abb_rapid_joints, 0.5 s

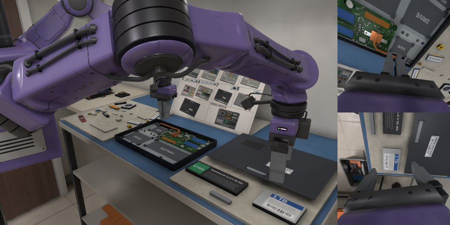R joints 130 50 30 80 97 83 -132, 554 -407 117, 0 0 -100, 87 50 0, 94. L joints 136 -8 15 90 7 -53 66, 535 121 76, 1 0 -100, -51 86 0, 11. Torso joints 699. Base. Camera 94 -742 445, 44 83 -35, 87 -48 -4
T_ROB_R: MoveAbsJ [130.0,49.7,29.9,80.4,97.4,82.8,-132.3], vmax, fine, tool0;
T_ROB_R: g_MoveTo 94.0;
T_ROB_L: MoveAbsJ [135.6,-8.2,14.5,89.6,7.0,-53.3,65.7], vmax, fine, tool0;
T_ROB_L: g_MoveTo 10.7;
Set_torso [698.7];
Set_base [0.0,0.0,0.0];

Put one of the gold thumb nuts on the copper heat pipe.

T_ROB_R: MoveAbsJ [130.1,49.9,29.8,80.4,97.4,82.7,-132.4], vmax, fine, tool0;
T_ROB_L: MoveAbsJ [139.6,-3.8,7.4,96.7,9.7,-50.1,70.7], vmax, fine, tool0;
Set_base [-0.1,0.0,0.0];
